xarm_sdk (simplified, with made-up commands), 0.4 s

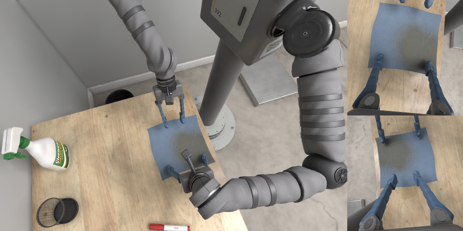R 415 151 908, 12 48 -87, 97 -24 0, 50. L 456 313 867, -12 -48 -87, -97 24 0, 124. Camera 559 390 1583, -21 -35 -91, -85 52 0
right.set_servo_cartesian([414.6, 151.1, 907.6, 179.9, -29.7, 76.3])
right.set_gripper_position(340)
left.set_servo_cartesian([455.8, 313.2, 867.4, -179.9, -29.7, -104.2])
left.set_gripper_position(850)

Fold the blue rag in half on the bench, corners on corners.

right.set_servo_cartesian([432.0, 202.3, 909.2, 180.1, -30.0, 76.4])
right.set_gripper_position(223)
left.set_servo_cartesian([472.0, 367.4, 862.4, -180.1, -29.1, -104.1])
